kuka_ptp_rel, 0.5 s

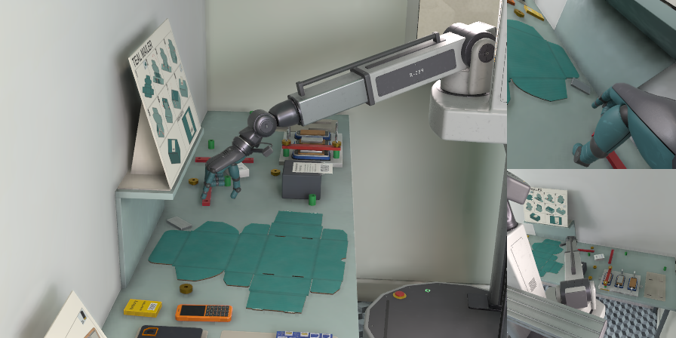R joints -31 76 184 5 -31 -7, 706 421 48, 11 8 -99, 81 57 14, 46, tips 15 3 122, 15 91 122, 6 36 87, -8 32 78, -19 32 71. Torso joints 697. Base. Camera 221 2444 941, 17 -91 -37, -98 -19 0

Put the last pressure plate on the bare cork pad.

PTP_REL {A1 0.67, A2 1.50, A3 37.2, A4 6.83, A5 -6.21, A6 -11.41}
GRIP(25.1)
SET_thumb({thumb_x 1.3, thumb_y 11.3, thumb_z -12.7})
SET_index({index_x 1.1, index_y -10.5, index_z -13.1})
